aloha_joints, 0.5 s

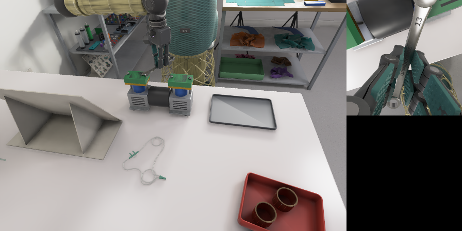R joints 106 36 90 107 106 96 -67, 676 -56 180, -1 -1 -100, -66 -75 1, 13. Torso joints 435. Base. Camera 1403 111 603, -69 -13 -71, -13 99 -5
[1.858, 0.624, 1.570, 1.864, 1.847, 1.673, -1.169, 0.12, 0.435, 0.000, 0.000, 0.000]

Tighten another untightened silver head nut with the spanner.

[1.868, 0.599, 1.554, 1.835, 1.847, 1.654, -1.016, 0.00, 0.435, 0.000, 0.000, 0.000]
